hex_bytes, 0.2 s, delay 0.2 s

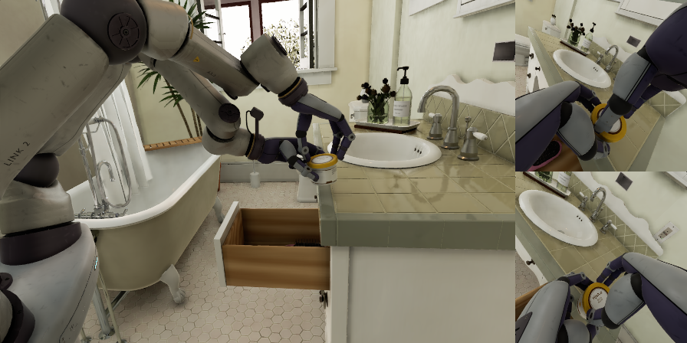R 133 203 679, 2 100 2, 98 -3 21, 55, tips 18 17 137, 26 87 138, 5 91 138, -15 84 133. L 133 236 677, 75 46 -48, -52 -4 -85, 54, tips 5 -14 136, 25 -83 138, 6 -85 138, -11 -28 71. Camera 527, -2 33 94, 100 7 0

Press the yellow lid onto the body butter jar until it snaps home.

80280A7C48008008007258007D980080081E80180082580380081E7F9800800800800800800A2F800800800800800800800800800800800800
